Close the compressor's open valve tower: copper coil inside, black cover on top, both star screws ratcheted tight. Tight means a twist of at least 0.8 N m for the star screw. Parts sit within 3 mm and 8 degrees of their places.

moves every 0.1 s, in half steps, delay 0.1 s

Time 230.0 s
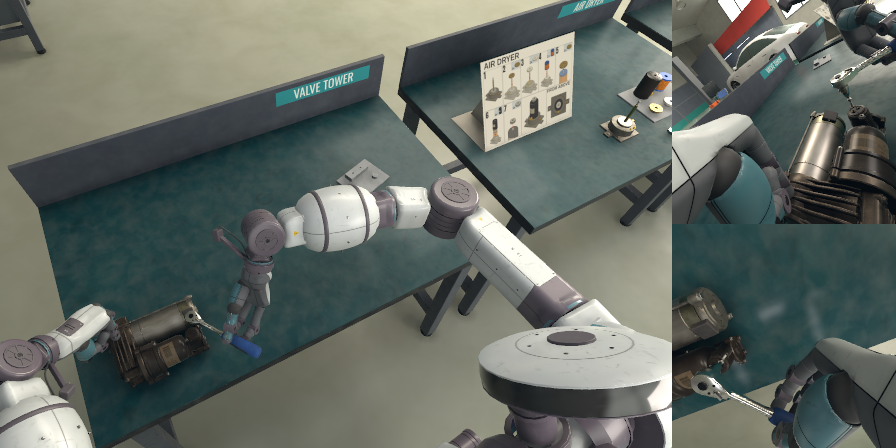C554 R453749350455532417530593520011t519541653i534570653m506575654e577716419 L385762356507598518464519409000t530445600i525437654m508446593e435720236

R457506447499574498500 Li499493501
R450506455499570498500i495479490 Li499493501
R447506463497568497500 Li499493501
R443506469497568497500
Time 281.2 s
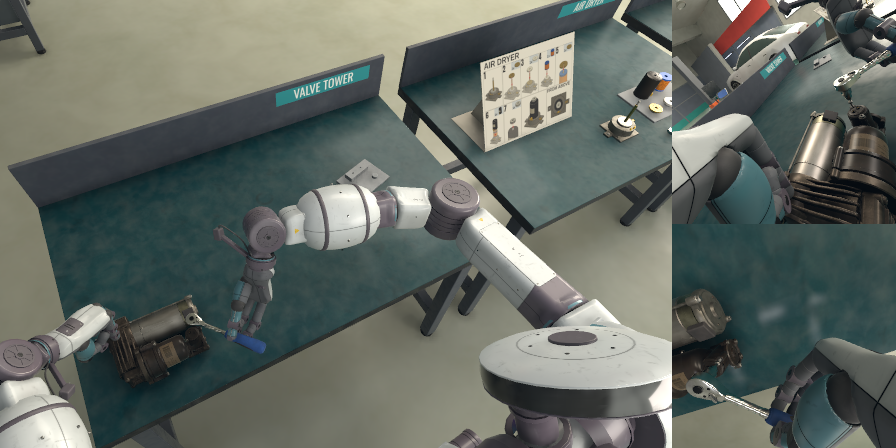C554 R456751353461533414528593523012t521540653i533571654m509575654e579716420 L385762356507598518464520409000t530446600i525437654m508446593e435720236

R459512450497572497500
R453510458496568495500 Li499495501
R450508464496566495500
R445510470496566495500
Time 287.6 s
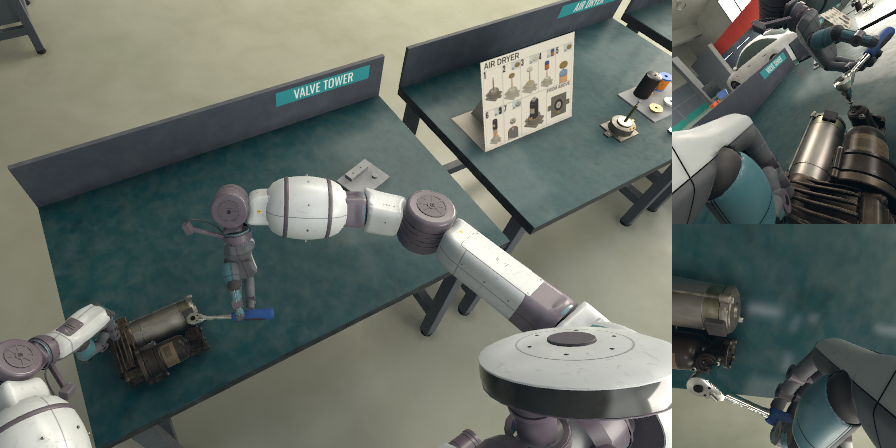C554 R458751366508533406513593534012t521540653i534571654m509576654e564716410 L385762356507598518464520409000t530445600i525438654m508446593e435720236

R488508432499580496500 Li499494501
R477508431499582496500 L496542501i499494501
R468510436497580497500
R462510444497576497500
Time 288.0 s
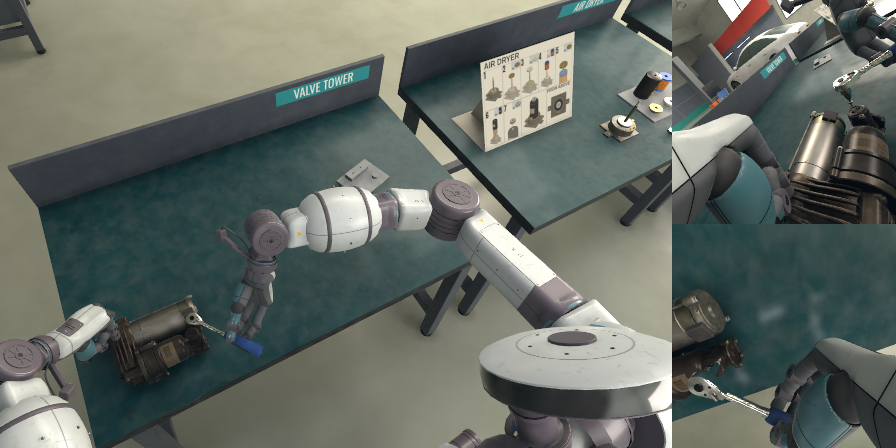C554 R455751352457533416529593522012t522541653i534571654m509575654e580718421 L385762355507598518464519409000t530445600i525437655m508446593e435720236

R456510453496572495500 L496544501
R453510461496568495500e462456479
R447512466497568497500
R443512472497568497500e437466458
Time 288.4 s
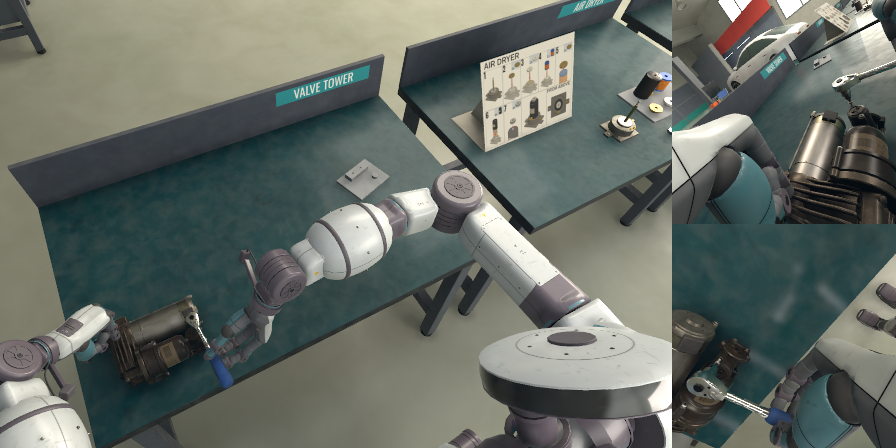C554 R446751341420532449535594504012t522541653i534571654m509576654e577710420 L385762355507598518464520409000t530445600i525437655m508446593e435720236

R438510478496568495500e426512447
R439512485496564495500e425526443
R445514493497556497500e436510447
R478510502497520497500 Li499496501
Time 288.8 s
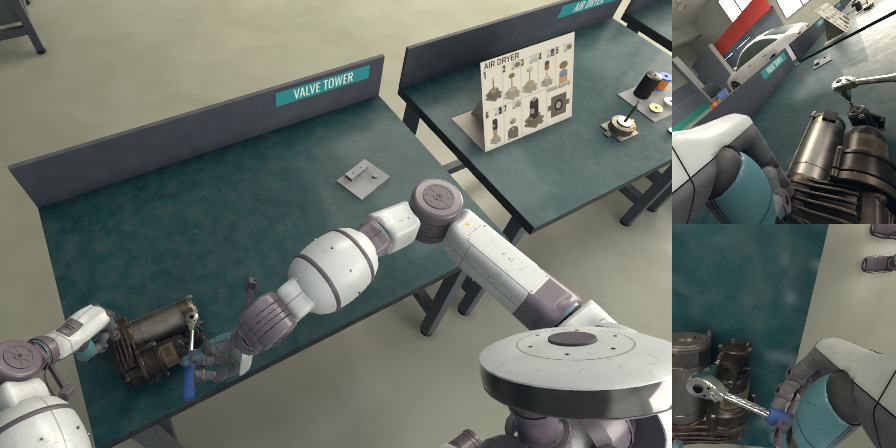C554 R434752337406532492533594488012t521540653i534571654m509576654e563708409 L385762355507598519464520409000t530445600i525437655m508446593e435720236

R517510512496480498500
R546510522496450498500e566504555 L497542505
R551508531495438497500e578492560
R549508538495434497500e580512556 Li499496500
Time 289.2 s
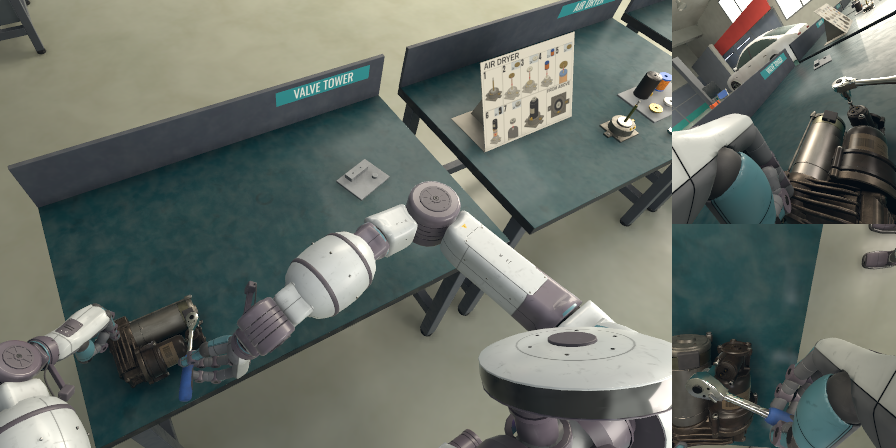C554 R436752337407532485534594491012t522541653i534571654m509576654e565708411 L385762355507598519464520409000t530445600i525437655m508446593e435720236

R545508546495432497500 Li499495501
R542510551495432497500 Li499496500
R537510558496432495500
R531512563497430497500
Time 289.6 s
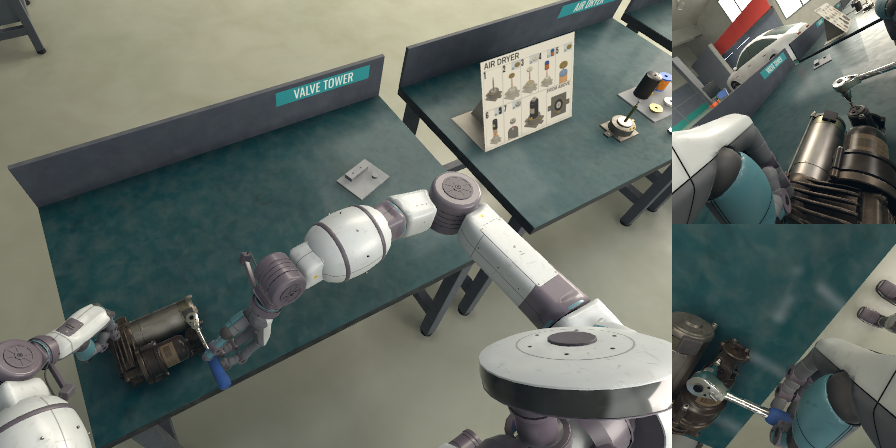C554 R448751342425533443535593508012t522541653i534571654m509576654e579713420 L385762356507598518464520409000t530445600i525437654m508446593e435720236

R523510569497426497500
R514510577496422495500
R503510580496422495500
R492514579497422497500
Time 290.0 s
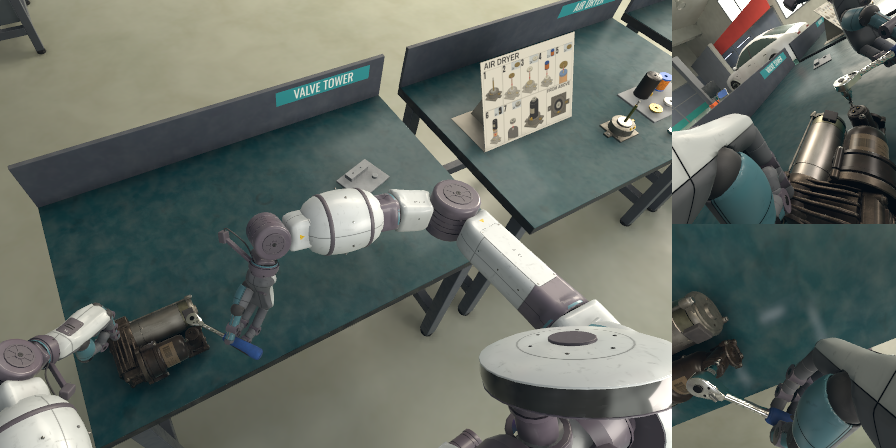C554 R457751354466533412527593525012t522541653i534571654m509576654e578719419 L385762356507598518464519409000t530445600i525438654m508446593e435720236

R483512574499426496500e406468432 Li499495501
R477510563499436496500e401456423
R479510538500460497500t514547476i497487496
R492510499502504496500
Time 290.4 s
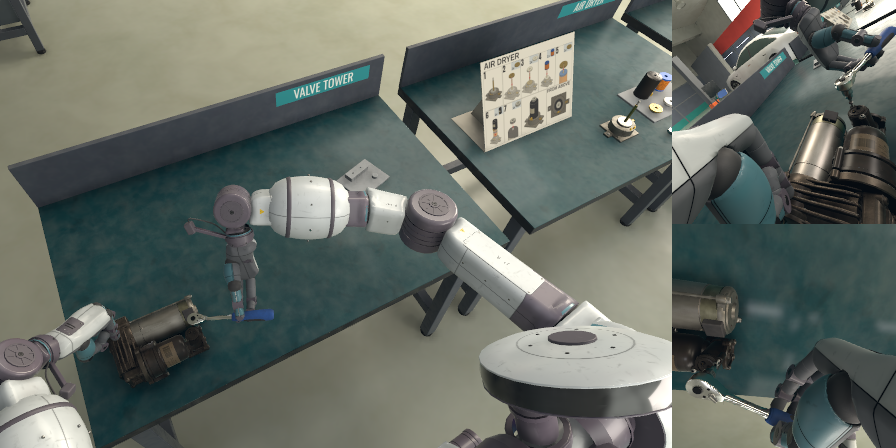C554 R458751369515532407511593534012t521541653i534571654m509576654e561714407 L385762356507598518464519409000t530446600i525438654m508446593e435720237

R502510467502542496500
R503510446500566497500
R498510434500576497500
R490510431500578497500 Li499494501
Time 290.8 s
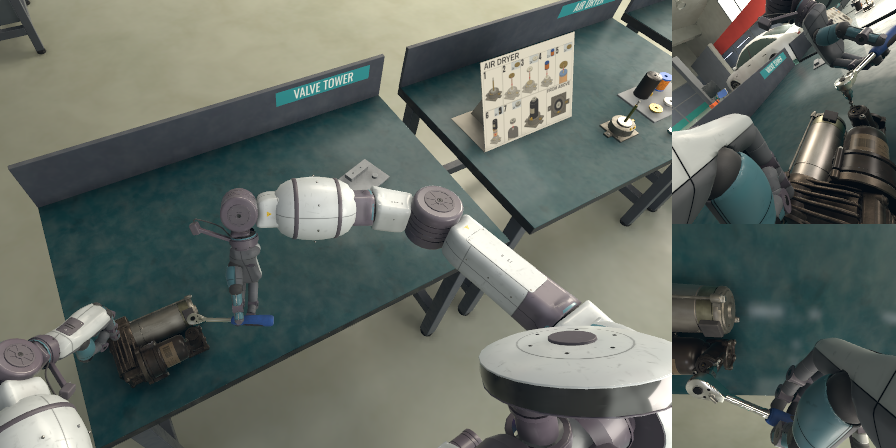C554 R458751363496533406518593532012t521540653i534571654m509576654e569716414 L385762356507598518464519409000t530446600i525438654m508446593e435720237

R478510432497580497500e552488532 Li499494501
R468510436497580497500
R462510444497576497500
R456510453497570497500
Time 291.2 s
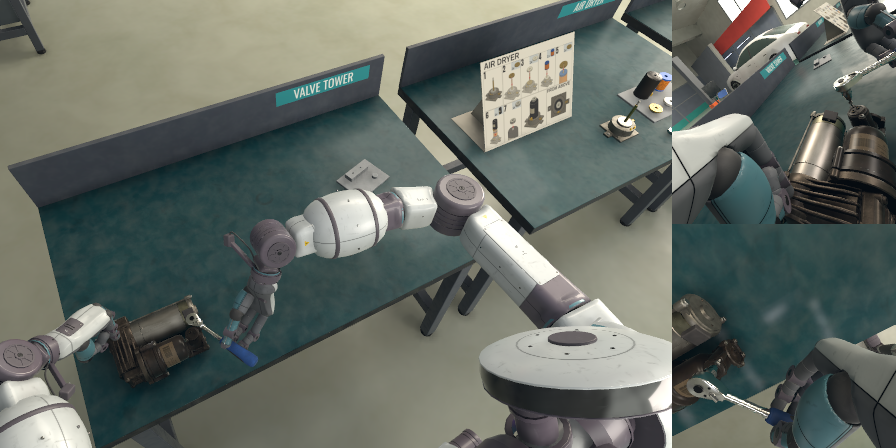C554 R453752348445533423531593517012t521541653i534571654m509576654e581714422 L385762356507598518464519409000t530446600i525437654m508446593e435720236

R451510460496568495500 L496544501
R445510465496568495500
R443512472497566497500e439452457
R441512478497564497500e432498452
